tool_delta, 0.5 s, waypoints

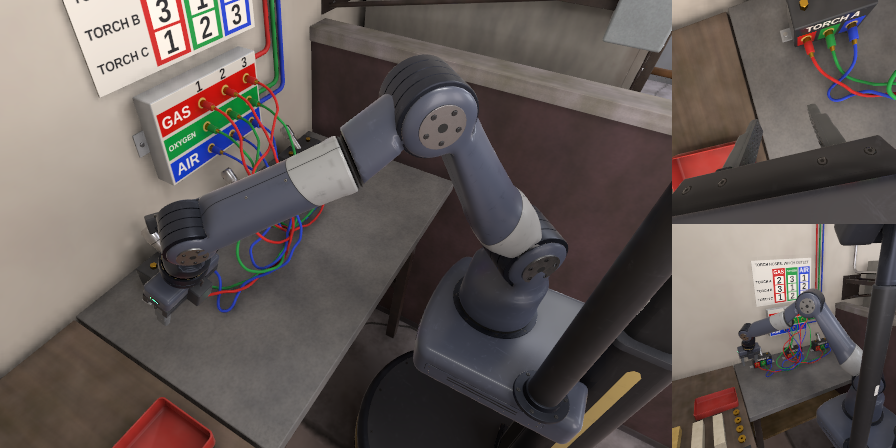R -249 605 436, -31 94 18, 50 0 87, 60. Base. Camera 748, 2 69 73, 100 -3 0

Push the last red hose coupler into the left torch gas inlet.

R494494491500500500500 B500500500
